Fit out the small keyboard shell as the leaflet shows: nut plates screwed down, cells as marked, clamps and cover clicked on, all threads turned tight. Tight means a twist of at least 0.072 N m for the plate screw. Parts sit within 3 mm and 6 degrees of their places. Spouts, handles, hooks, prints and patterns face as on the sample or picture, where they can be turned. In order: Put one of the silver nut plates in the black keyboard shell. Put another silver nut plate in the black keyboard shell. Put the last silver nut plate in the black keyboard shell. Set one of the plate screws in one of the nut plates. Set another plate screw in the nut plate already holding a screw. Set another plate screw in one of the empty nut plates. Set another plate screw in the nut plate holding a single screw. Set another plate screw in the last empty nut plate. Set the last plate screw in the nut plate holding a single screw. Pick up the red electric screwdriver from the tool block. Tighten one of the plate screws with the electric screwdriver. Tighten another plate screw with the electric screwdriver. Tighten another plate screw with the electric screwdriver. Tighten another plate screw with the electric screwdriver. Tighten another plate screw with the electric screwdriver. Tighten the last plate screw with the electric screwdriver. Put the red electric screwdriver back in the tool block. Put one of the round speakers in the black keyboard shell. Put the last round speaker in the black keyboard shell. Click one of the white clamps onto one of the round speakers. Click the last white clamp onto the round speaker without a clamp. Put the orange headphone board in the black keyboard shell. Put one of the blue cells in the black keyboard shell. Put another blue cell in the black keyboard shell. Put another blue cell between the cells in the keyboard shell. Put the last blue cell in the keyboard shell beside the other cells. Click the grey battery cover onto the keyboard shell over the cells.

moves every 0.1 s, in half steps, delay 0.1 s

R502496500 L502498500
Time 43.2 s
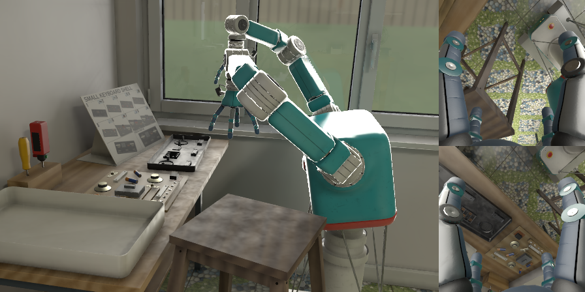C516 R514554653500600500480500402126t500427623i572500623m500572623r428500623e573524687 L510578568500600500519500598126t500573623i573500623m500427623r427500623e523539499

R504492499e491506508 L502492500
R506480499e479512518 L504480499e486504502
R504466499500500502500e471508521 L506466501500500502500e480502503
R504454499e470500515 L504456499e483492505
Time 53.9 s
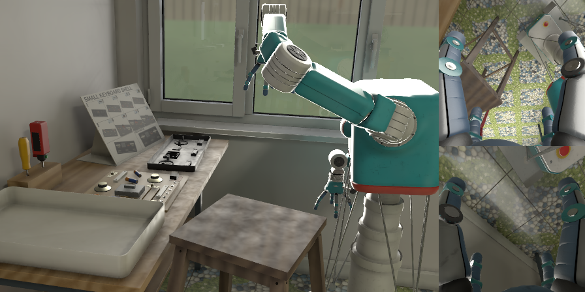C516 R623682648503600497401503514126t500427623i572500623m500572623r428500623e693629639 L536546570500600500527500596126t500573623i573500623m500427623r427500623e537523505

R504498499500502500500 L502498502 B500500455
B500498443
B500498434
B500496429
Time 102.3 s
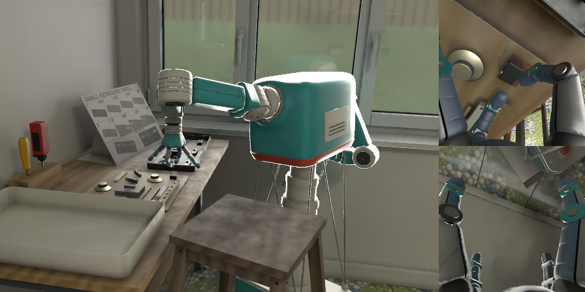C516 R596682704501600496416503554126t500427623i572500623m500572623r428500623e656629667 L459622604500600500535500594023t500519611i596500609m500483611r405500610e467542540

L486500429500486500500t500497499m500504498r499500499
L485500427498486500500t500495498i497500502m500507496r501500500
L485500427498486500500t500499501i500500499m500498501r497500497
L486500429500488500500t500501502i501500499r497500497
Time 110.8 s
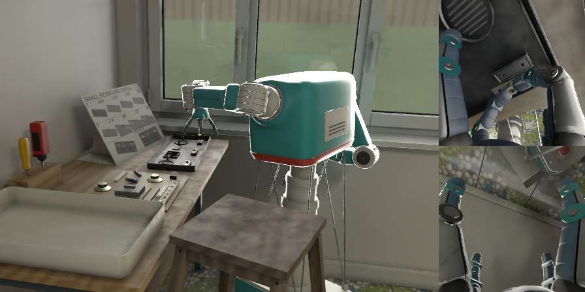C516 R596682704501600496416503554126t500427623i572500623m500572623r428500623e656629667 L479623721500600500490500600007t500511611i576500622m500490611r424500622e476567650

L502534500
L500526498
L500520498
L500512500
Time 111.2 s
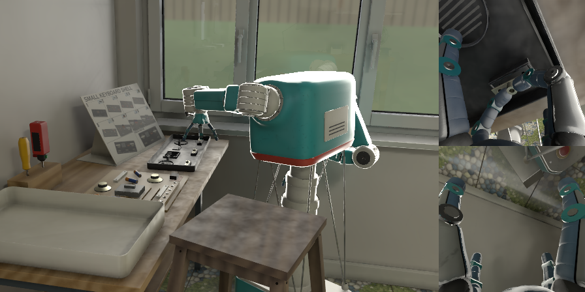C516 R596682704501600496416503554126t500427623i572500623m500572623r428500623e656629667 L479630721500600499490501600007t500511611i576500622m500490611r424500622e477570650

L502506500
hold
hold
hold
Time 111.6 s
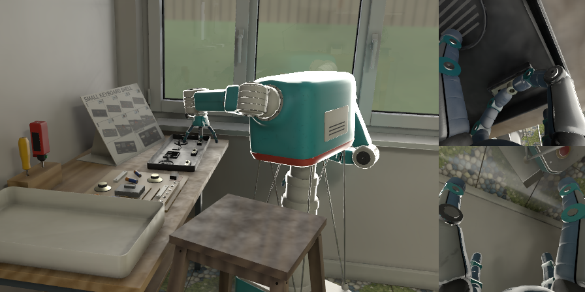C516 R596682704501600496416503554126t500427623i572500623m500572623r428500623e656629667 L479632721500600500490500600007t500511611i576500622m500490611r424500622e478571650

Lt500497498m500505496
L500496500t500499500m500501500
Lt500502500m500499500
Lt500503500m500497500
Lt500504499m500496499
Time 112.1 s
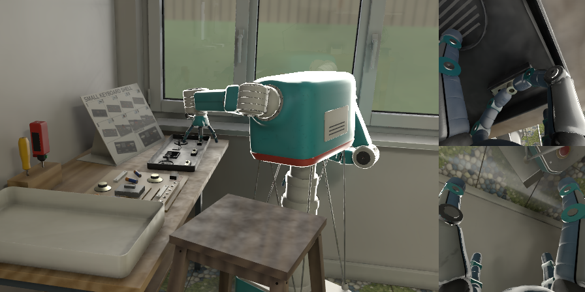C516 R596682704501600496416503554126t500427623i572500623m500572623r428500623e656629667 L479632721500600500490500600009t500512611i576500622m500489611r424500622e478571650

hold
Lt500502500i508500496m500497500r492500496
Li513500493m500498501r488500493
Li513500492r488500493
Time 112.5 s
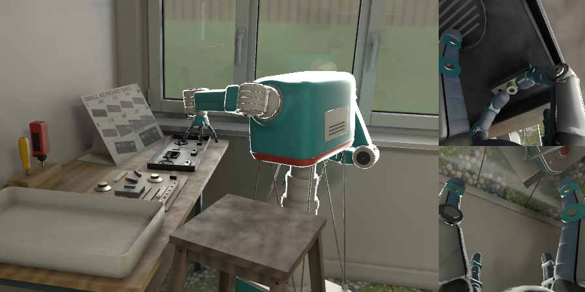C516 R596682704501600496416503554126t500427623i572500623m500572623r428500623e656629667 L479632721500600500490500600017t500515610i580500620m500485610r420500620e478571650

Li510500493r489500493
Li508500494m500499500r490500493
Li507500494
Lr496500496
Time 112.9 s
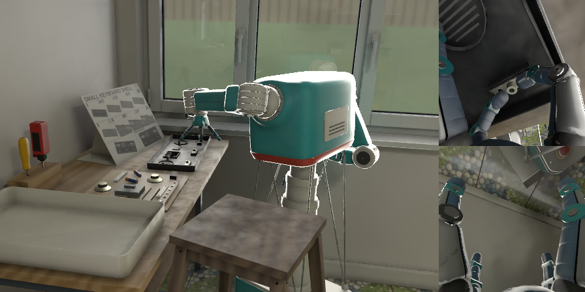C516 R596682704501600496416503554126t500427623i572500623m500572623r428500623e656629667 L479632721500600500490500600018t500516611i591500613m500484611r408500612e478571650

hold
Li503500497
L500488500i503500497
L500472500
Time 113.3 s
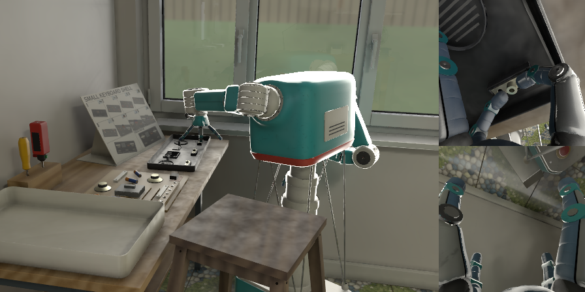C516 R596682704501600496416503554126t500427623i572500623m500572623r428500623e656629667 L479632721500600500490500600019t500516611i593500612m500484611r405500609e478571650

L501456492
L498446476
L493454450500502500500
L490474419500504498500
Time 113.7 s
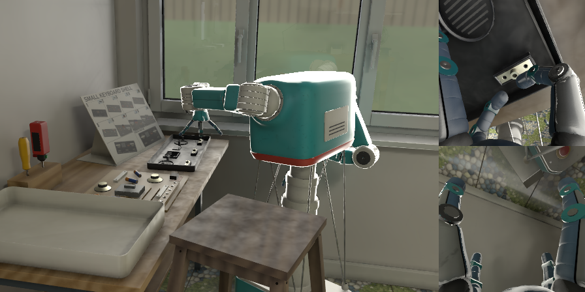C516 R596682704501600496416503554126t500427623i572500623m500572623r428500623e656629667 L479624719500600500490500600019t500516611i592500612m500484611r404500608e474567648

L488492396500506498500
L488498393500506500500
L490500392500506500500
L490500392500506498500
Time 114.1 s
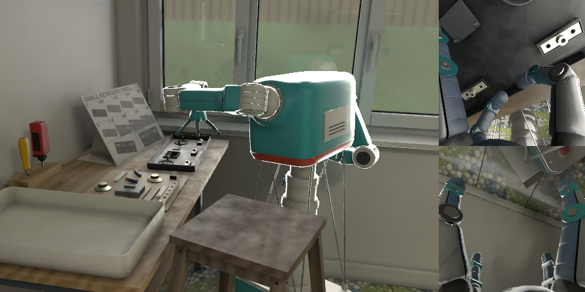C516 R596682704501600496416503554126t500427623i572500623m500572623r428500623e656629667 L477621699500600500494500600019t500516611i592500612m500484611r404500608e459567630

L488500393500508498500
L488500393498508500500
L488500393498506500500
L488500393500506498500
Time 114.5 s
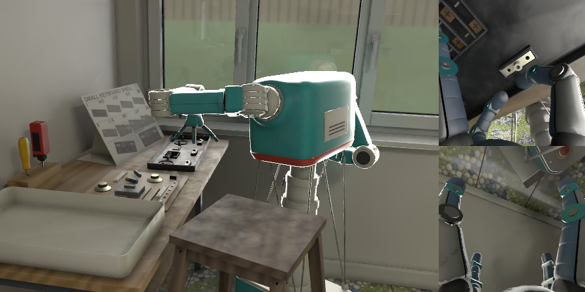C516 R596682704501600496416503554126t500427623i572500623m500572623r428500623e656629667 L474622676500600500499500600019t500516611i592500612m500484611r404500608e450567608

L488500395500506498500
L488498395500506500500
L488498393500506500500
L485500391498506500500
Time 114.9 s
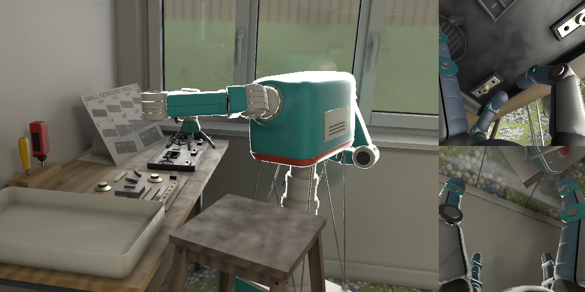C516 R596682704501600496416503554126t500427623i572500623m500572623r428500623e656629667 L471622653500600501504499600019t500516611i592500612m500484611r404500608e448564585

L486500393498506500500
L488500395500506498500
L488500393500506498500
L486500393500506500500
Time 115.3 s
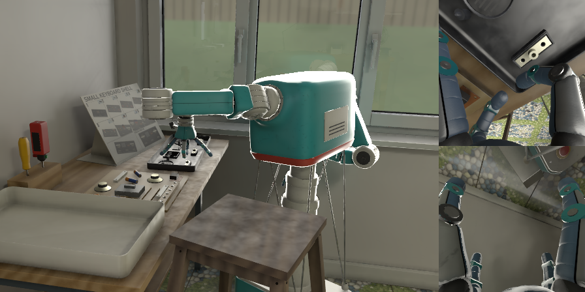C516 R596682704501600496416503554126t500427623i572500623m500572623r428500623e656629667 L468623626500600500509500600019t500516611i592500612m500484611r404500608e456554554

L486500393500506500500
L488500393500506500500
L488500396500506500500
L487498399500506500500
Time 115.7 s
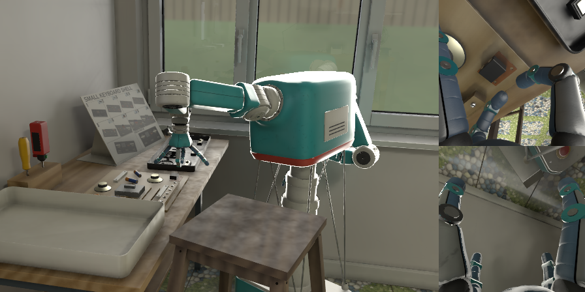C516 R596682704501600496416503554126t500427623i572500623m500572623r428500623e656629667 L465623606500600500513500599019t500516611i592500612m500484611r404500608e468542539

L487498415
L491498437498502500500
L494500463498502500500
L497498484
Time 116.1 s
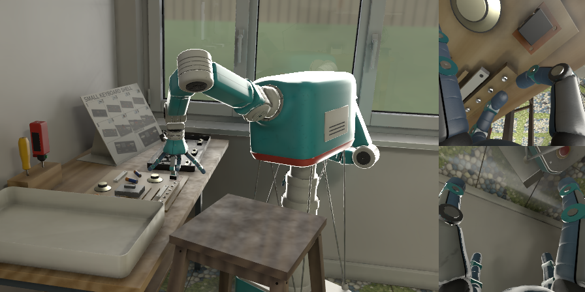C516 R596682704501600496416503554126t500427623i572500623m500572623r428500623e656629667 L463623587500600500517500599019t500516611i592500612m500484611r404500608e483528531

hold
hold
hold
L500514500
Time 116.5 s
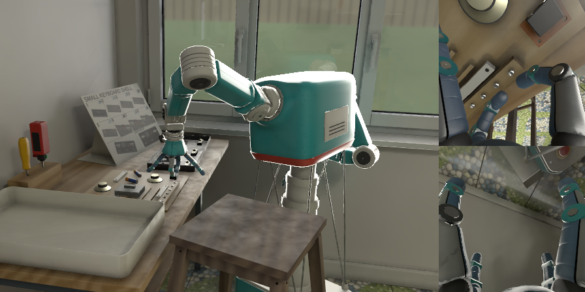C516 R596682704501600496416503554126t500427623i572500623m500572623r428500623e656629667 L463623586500600500517500599019t500516611i592500612m500484611r404500608e483527531

L500526498
L500530498502500500500
L500526498
L500520500
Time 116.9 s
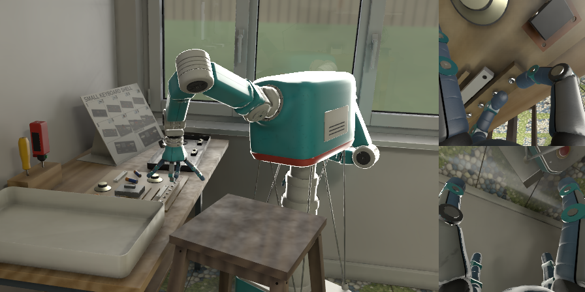C516 R596682704501600496416503554126t500427623i572500623m500572623r428500623e656629667 L462629585500600500517500599019t500516611i592500612m500484611r404500608e480531532

L500514500
hold
L502500500
Lm500499501
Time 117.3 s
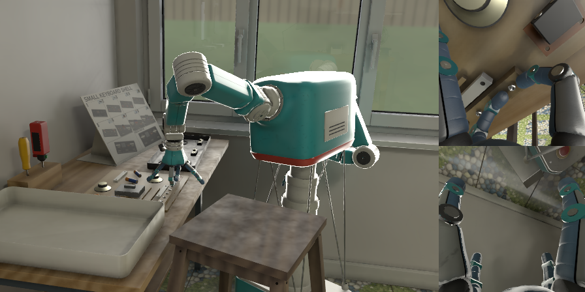C516 R596682704501600496416503554126t500427623i572500623m500572623r428500623e656629667 L462631585500600500517500599018t500516611i592500612m500485610r404500608e479532532

Lm500499502
Lt500496501m500502502
Lm500504501
Lt500495500
Lt500495500m500505500
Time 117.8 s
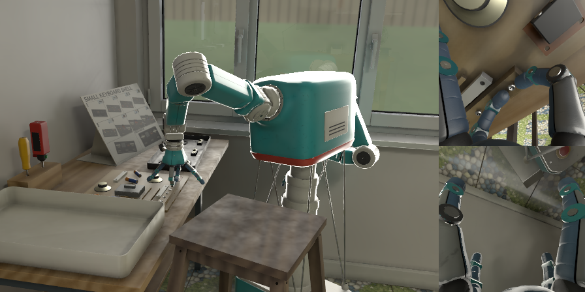C516 R596682704501600496416503554126t500427623i572500623m500572623r428500623e656629667 L462631585500600500517500599013t500513611i592500612m500487611r404500608e479532532

Lt500495500m500505500
Lt500495500
Lt500499499m500501499
Lt500497497i502500498m500505496r502500502
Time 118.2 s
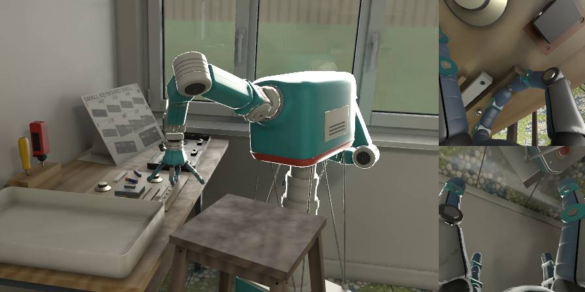C516 R596682704501600496416503554126t500427623i572500623m500572623r428500623e656629667 L462631585500600500517500599004t500508612i592500612m500490611r404500608e479532532

Li501500499
Li500500499m500506497r504500503
Li501500500r505500504
Li501500499
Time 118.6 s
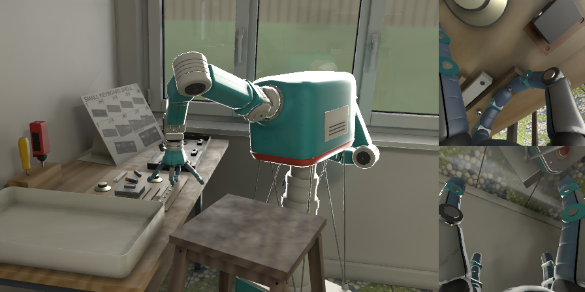C516 R596682704501600496416503554126t500427623i572500623m500572623r428500623e656629667 L462631585500600500517500599004t500508611i590500613m500490611r406500610e479532532

Lt500496498i501500499r503500503
Li499500501m500506496r504500503
L500494500i497500502
L500486500
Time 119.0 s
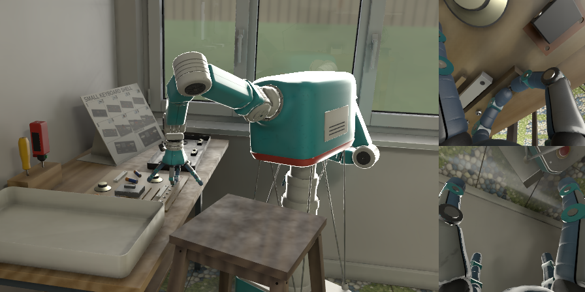C516 R596682704501600496416503554126t500427623i572500623m500572623r428500623e656629667 L462631585500600500517500599004t500508611i591500613m500491611r410500614e479532532

L500480500i499500500r502500501
L500478500t500495496i498500501m500507495r502500501
L500468500i496500503m500508495r503500502
L500456502500502500500t500494495i495500503m500509494r504500502e523484492
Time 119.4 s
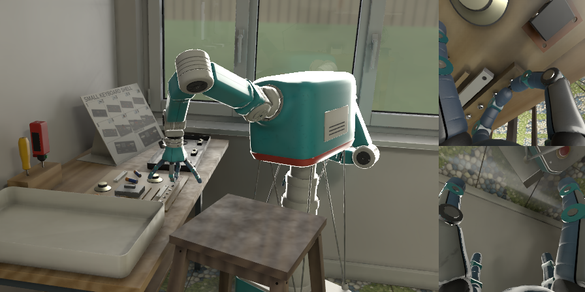C516 R596682704501600496416503554126t500427623i572500623m500572623r428500623e656629667 L462628585500600500517500599004t500508612i588500615m500491611r414500616e481530532

L501444520500512500500i494500503m500510493r505500503e517492491
L505444542500522500500
L509462563500534500500t500493494i495500503m500511492r505500503
L510484580500542500500
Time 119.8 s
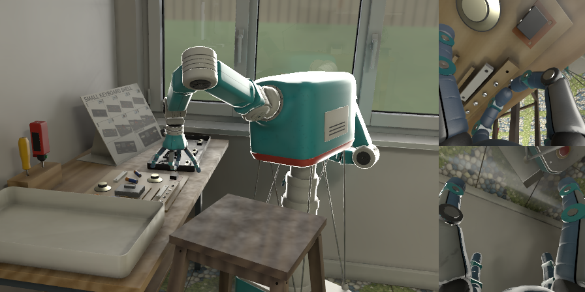C516 R596682704501600496416503554126t500427623i572500623m500572623r428500623e656629667 L463616591500600500528500596004t500508611i581500619m500491611r419500619e481530532

L511496587500546500500i496500502r504500502
L511500587500546500500
L511498587502546502500
L511498587502546500500
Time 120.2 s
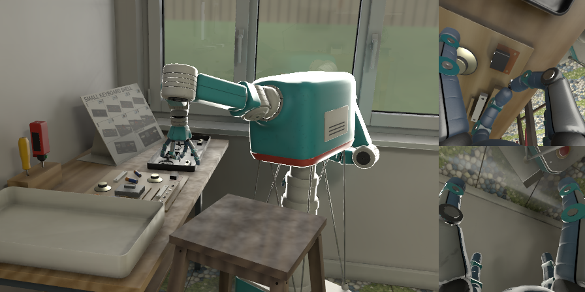C516 R596682704501600496416503554126t500427623i572500623m500572623r428500623e656629667 L466616610500600500559500581004t500508611i577500621m500491611r423500621e464544543

L513504587500548500500i499500501r501500500
L512510583500548500500
L511520575500546502500e459550580
L509530565502542502500e472544574
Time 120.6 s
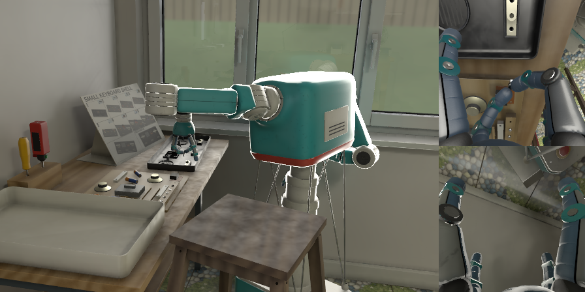C516 R596682704501600496416503554126t500427623i572500623m500572623r428500623e656629667 L468617626500600500581500559004t500508611i576500622m500491611r425500622e455554556

L506530548502532500500e483536554
L505524530500522500500e490526534
L502510514e495510517
hold
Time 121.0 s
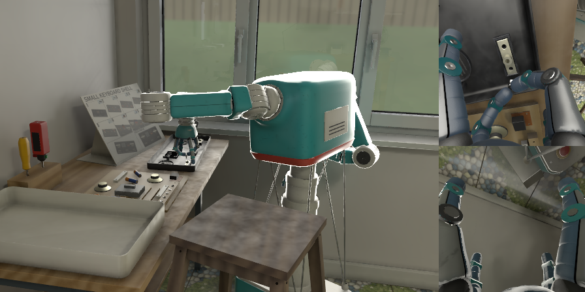C516 R596682704501600496416503554126t500427623i572500623m500572623r428500623e656628667 L469624637500600500593500537004t500508611i576500622m500491611r425500622e450562568

L500498500500500500500
L502498498
hold
hold
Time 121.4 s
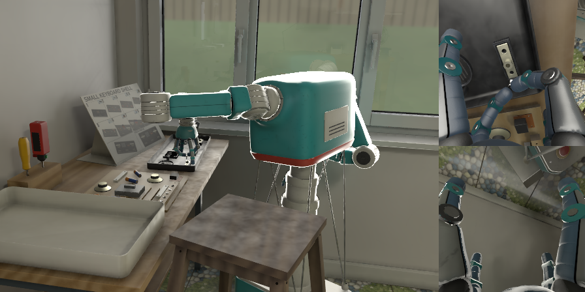C516 R596682704501600496416503554126t500427623i572500623m500572623r428500623e656629667 L469624638500600500593500536004t500508611i576500622m500491611r425500622e450562569

hold
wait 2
L500506498504500497500
L498514498507500493500
L497516496507500493500
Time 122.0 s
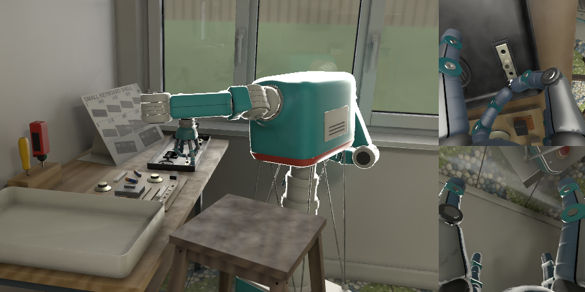C516 R596682704501600496416503554126t500427623i572500623m500572623r428500623e656629667 L469626638502600502593497536004t500508611i576500622m500491611r425500622e450563567

L500518498
L500514500502500500500
L500512500
L500508500
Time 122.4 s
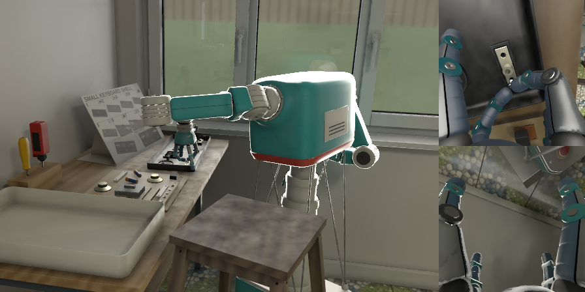C516 R596682704501600496416503554126t500427623i572500623m500572623r428500623e656629667 L469629638504600504593495535004t500508611i576500622m500491611r425500622e451564566

L502506500
L502504500
hold
hold
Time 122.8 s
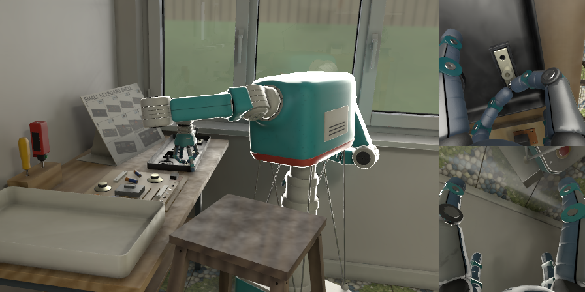C516 R596682704501600496416503554126t500427623i572500623m500572623r428500623e656629667 L469631638504600504593495535004t500508611i576500622m500491611r425500622e451565566

hold
Lt500496497m500506496
Lt500499500m500501500
L500496500t500502500m500498500
Lt500503500m500497500
Lt500506500i501500499m500495500r499500499
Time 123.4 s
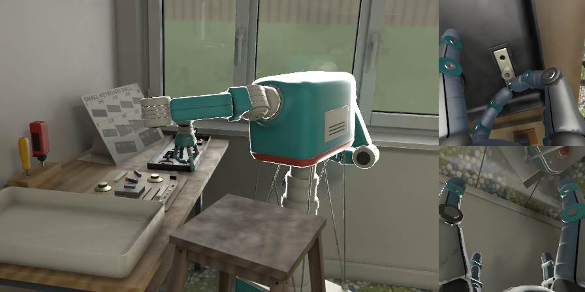C516 R596682704501600496416503554126t500427623i572500623m500572623r428500623e656629667 L469631638504600504593495535006t500509612i576500622m500490611r425500622e451565566

Lt500506500i511500494m500495500r490500495
Li516500491r488500493
Li515500490r485500491
Li509500493r491500494
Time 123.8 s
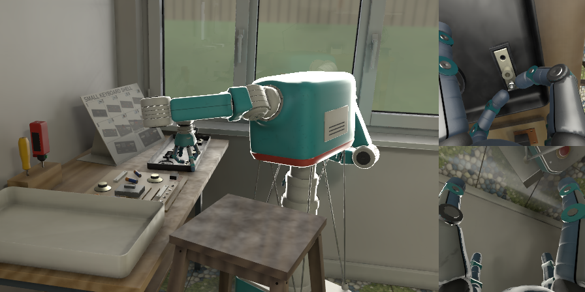C516 R596682704501600496416503554126t500427623i572500623m500572623r428500623e656629667 L469630638504600504593495535016t500515612i587500616m500485611r415500617e451565566

Li507500495r493500495
Lr495500496
Lr495500496
Li502500499
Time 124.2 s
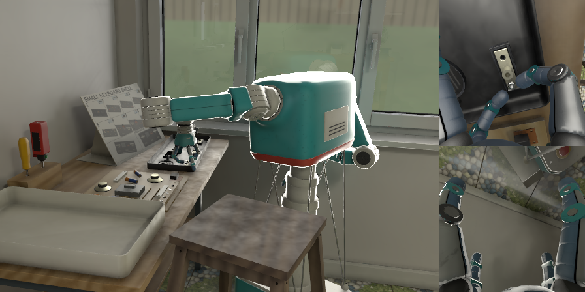C516 R596682704501600496416503554126t500427623i572500623m500572623r428500623e656629667 L469630638504600504593495535017t500515612i595500609m500485611r405500609e451565566

hold
hold
L500480500498500500500
L499462496496498503500
L498454478495490505500i502500498
